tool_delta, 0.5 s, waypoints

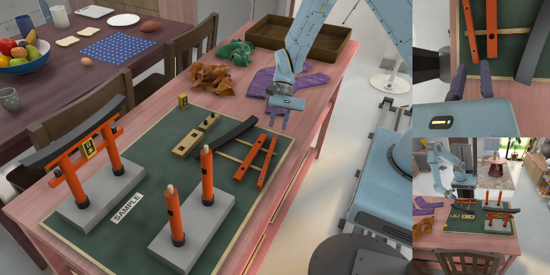R 192 595 737, -24 74 -62, -93 0 36, 27. Base. Camera 660, -2 66 75, 100 3 0

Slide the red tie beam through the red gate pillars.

R498498510500500500500 B500500500
